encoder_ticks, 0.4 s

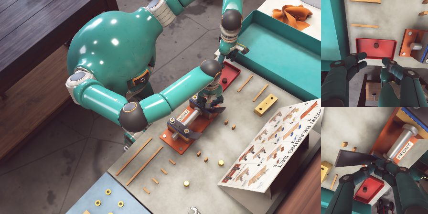R joints 138 37 -87 89 -67 84 48, 470 51 106, 0 2 -100, -85 -53 -1, 0, tips 0 -7 143, 12 10 146, -12 6 145. L joints 147 88 -99 120 -64 89 -32, 419 238 142, -1 0 -100, -2 -100 0, 34, tips 0 26 145, 12 -25 146, -12 -25 147. Torso joints 367. Base. Camera 816 -483 1209, -39 32 -86, 76 64 -11
3613,2469,1062,3061,1281,3006,2590,0,0,-7,143,12,10,146,-12,6,145,3720,3047,921,3418,1325,3057,1686,34,0,26,145,12,-25,146,-12,-25,147,367,0,0,2048

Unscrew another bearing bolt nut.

3568,2460,1122,3060,1237,3050,2024,0,0,-3,141,12,4,144,-12,3,144,3720,3046,921,3416,1325,3057,1686,34,0,26,145,12,-25,146,-12,-26,146,367,0,0,2048
